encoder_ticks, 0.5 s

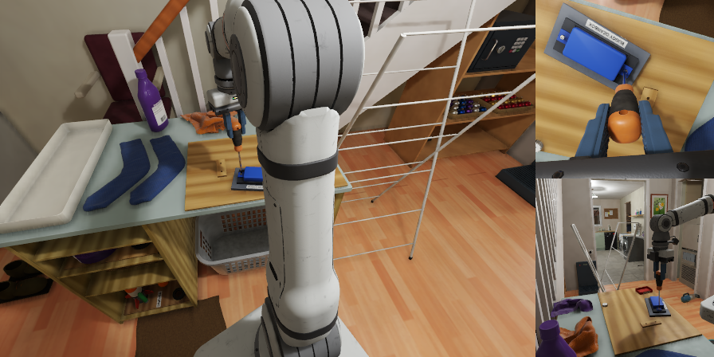R joints 15 10 97 -1 74 -14, 515 -121 196, -1 -1 -100, 1 100 -1, 27. Torso joints 323. Camera -8 106 567, 60 -38 -70, -53 -85 0
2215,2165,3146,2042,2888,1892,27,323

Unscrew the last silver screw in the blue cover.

2215,2162,3151,2040,2885,2589,17,323
